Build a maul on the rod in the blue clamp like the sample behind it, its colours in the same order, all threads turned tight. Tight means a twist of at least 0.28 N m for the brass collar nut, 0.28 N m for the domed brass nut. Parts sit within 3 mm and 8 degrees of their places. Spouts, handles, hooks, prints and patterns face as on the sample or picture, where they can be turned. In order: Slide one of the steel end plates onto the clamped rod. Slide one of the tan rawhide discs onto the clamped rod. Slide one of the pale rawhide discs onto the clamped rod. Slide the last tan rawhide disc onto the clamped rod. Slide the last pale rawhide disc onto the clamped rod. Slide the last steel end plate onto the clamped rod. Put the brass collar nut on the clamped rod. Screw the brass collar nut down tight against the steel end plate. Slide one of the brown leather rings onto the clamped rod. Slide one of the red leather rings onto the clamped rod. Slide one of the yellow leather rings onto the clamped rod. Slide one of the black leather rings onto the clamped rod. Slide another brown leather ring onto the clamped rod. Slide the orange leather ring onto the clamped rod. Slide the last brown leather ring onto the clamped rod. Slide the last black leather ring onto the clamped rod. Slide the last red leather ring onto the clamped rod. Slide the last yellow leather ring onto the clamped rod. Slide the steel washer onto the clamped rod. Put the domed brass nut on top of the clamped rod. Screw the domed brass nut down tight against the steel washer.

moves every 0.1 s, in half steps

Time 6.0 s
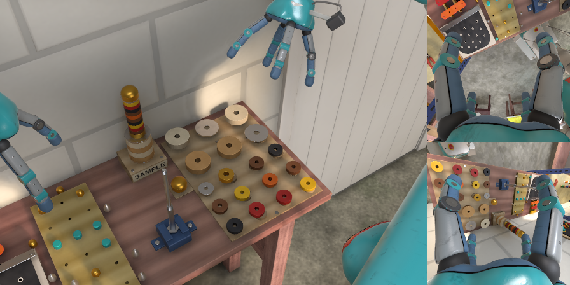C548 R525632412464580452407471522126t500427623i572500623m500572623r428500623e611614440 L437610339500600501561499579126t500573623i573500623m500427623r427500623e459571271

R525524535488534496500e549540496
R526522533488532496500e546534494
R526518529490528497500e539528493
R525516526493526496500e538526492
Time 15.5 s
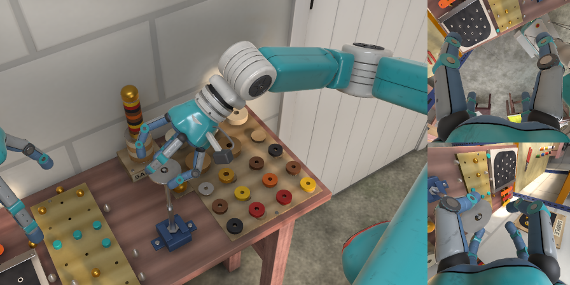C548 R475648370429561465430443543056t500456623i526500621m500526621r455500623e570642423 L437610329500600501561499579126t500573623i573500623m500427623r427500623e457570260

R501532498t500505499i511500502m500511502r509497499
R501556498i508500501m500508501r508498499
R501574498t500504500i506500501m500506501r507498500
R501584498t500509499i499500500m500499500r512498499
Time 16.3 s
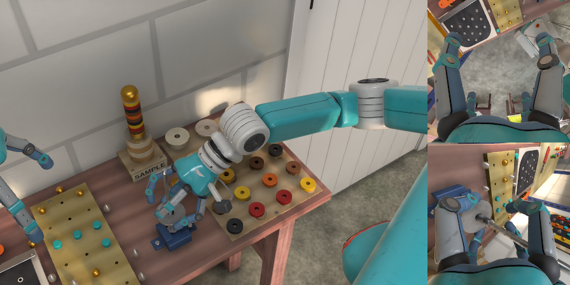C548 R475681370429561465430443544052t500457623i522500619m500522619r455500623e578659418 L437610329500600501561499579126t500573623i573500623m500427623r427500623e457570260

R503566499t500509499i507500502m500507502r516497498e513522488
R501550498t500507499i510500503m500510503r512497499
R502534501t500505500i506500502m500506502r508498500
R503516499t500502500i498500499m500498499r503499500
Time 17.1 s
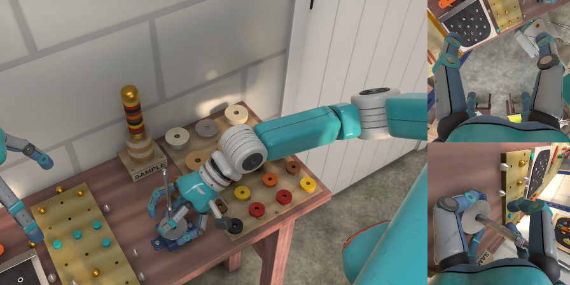C548 R474692370429561465430443543060t500453623i526500620m500526620r452500623e580663415 L437610329500600501561499579126t500573623i573500623m500427623r427500623e457570260

Rt500488500i522500503m500522503r488500500
Rt500487500i526500504m500526504r486500500
Rt500493500i523500502m500523502r493500500
Rt500501500r501500499
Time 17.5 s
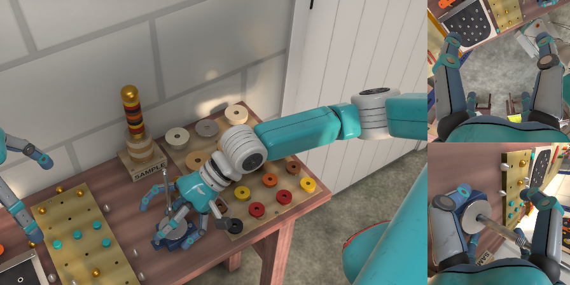C548 R474692370429561465430443544095t500442623i551500623m500551623r440500624e580663415 L437610329500600501561499579126t500573623i573500623m500427623r427500623e457570260

Rr505500500
R504496502i503500500m500503500
R513486509
R528474521r501500500
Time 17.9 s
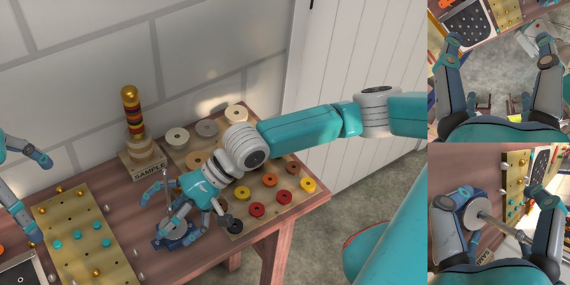C548 R476690371429561465430443544096t500445623i555500623m500555623r445500623e581663416 L437610329500600501561499579126t500573623i573500623m500427623r427500623e457570260

R545468543
R554470566500502500500
R557478583500504500500
R555488591500504500500
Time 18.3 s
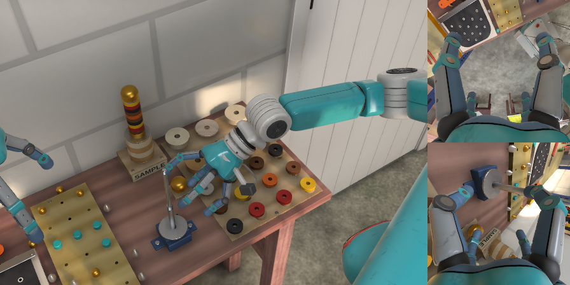C548 R487686386428561466431444545097t500445623i555500623m500555623r445500623e593658425 L437610329500600501561499579126t500573623i573500623m500427623r427500623e457570260

R552496596500504500500
R549502597498504499500
R548504599498506499500
R548506599500506500500
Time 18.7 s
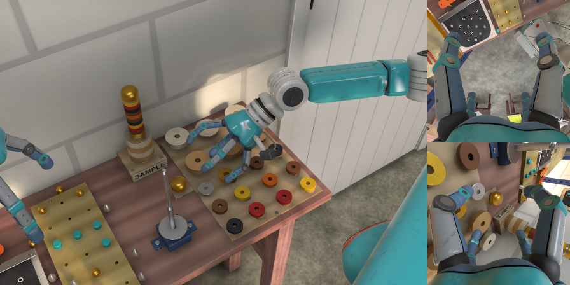C548 R498687408427561469432444548097t500445623i555500623m500555623r445500623e607652430 L437610329500600501561499579126t500573623i573500623m500427623r427500623e457570260

R547504593
R543502587500504500500
R537498568
R527496548500502500500
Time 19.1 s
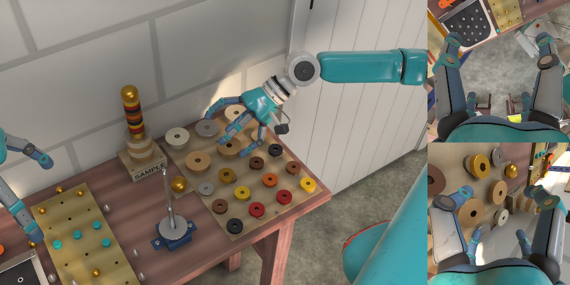C548 R506687425427561470433444550097t500445623i555500623m500555623r445500623e616649432 L437610329500600501561499579126t500573623i573500623m500427623r427500623e457570260

R515496523
R505498507
hold
hold
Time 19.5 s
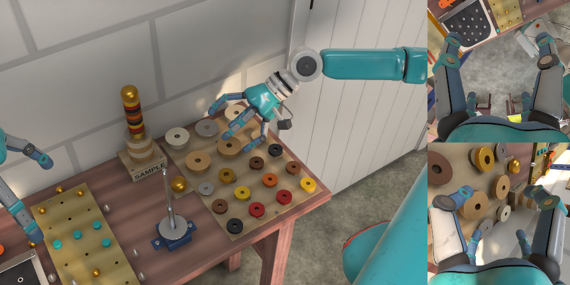C548 R507688427427561471434444550097t500445623i555500623m500555623r445500623e618649432 L437610329500600501561499579126t500573623i573500623m500427623r427500623e457570260

R488508494
R477518488
R477524488
R484524492t500505500i496500500m500496500r503500500
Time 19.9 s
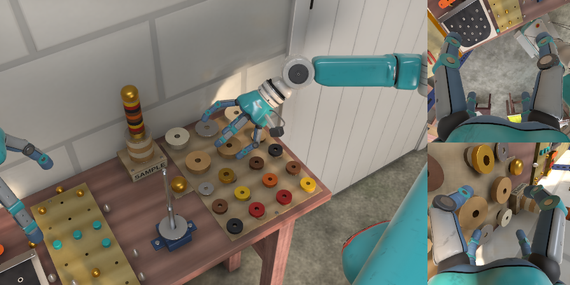C548 R503692425427561470434444550096t500445623i555500623m500555623r445500623e614651431 L437610329500600501561499579126t500573623i573500623m500427623r427500623e457570260

R496518495t500512500i488500500m500488500r511500500
R504510500i488500500m500488500r511500500
R506504501t500508500i490500500m500490500r511500500
Rt500493500r499500500
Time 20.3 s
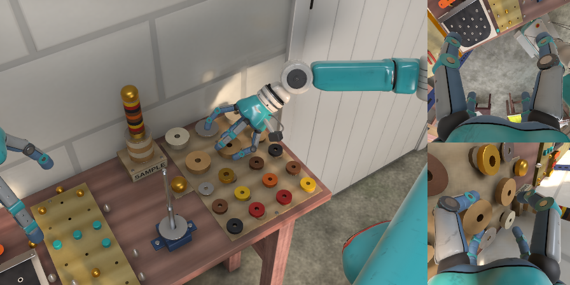C548 R503694425427561471434444550075t500454623i543500623m500543623r453500623e613653430 L437610329500600501561499579126t500573623i573500623m500427623r427500623e457570260

Rt500496500i496500500m500496500r505500500
Rt500504499i489500498m500489498r513500498
R501496498t500513499i482500496m500482496r522500496e503494504
R501482489t500513499i484500496m500484496
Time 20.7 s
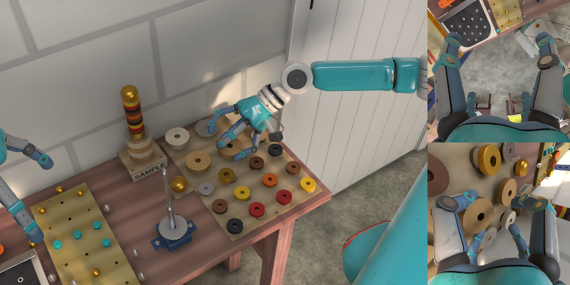C548 R503694425427561471434444550065t500452623i530500621m500530621r459500623e614653430 L437610329500600501561499579126t500573623i573500623m500427623r427500623e457570260

R502462479t500519498i484500496m500484496r523500495
R498444465t500518498i491500498m500491498r520500496
R489430452500498500500t500515498i498500500m500498500r517499497
R480422443500496500500t500511499i506500502m500506502r512499498
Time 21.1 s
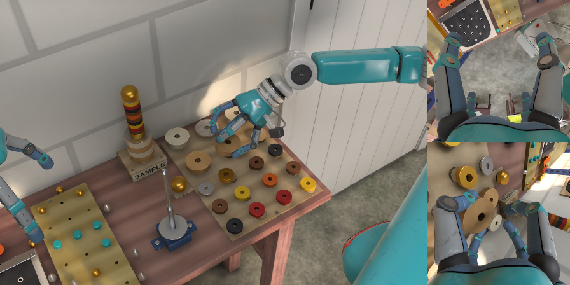C548 R501682417427561470433444549054t500453623i520500619m500520619r459500623e614648433 L437610329500600501561499579126t500573623i573500623m500427623r427500623e457570260

R473420439t500509499i510500503m500510503r510499498
R469422437499496502500t500507500i510500503m500510503r508499499
R468422434499496502500t500505500i508500502m500508502r507499499
R466424435500496500500i506500502m500506502r506499500
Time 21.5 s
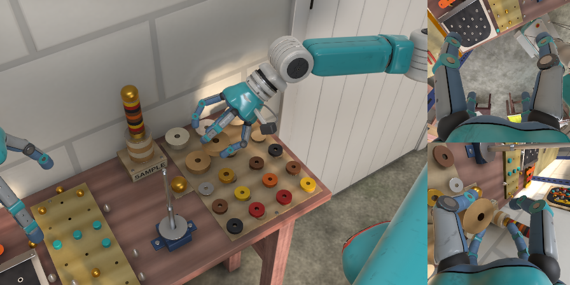C548 R495666403427561468432444547065t500452623i531500622m500531622r458500623e606643435 L437610329500600501561499579126t500573623i573500623m500427623r427500623e457570260

R462426433500496500500t500507499i501500500m500501500r509499499
R460430433500496500500t500512499i494500498m500494498r515499498
R461432431t500516498i487500496m500487496r522499495
R459434430500496500500t500514498i490500497m500490497r520499495
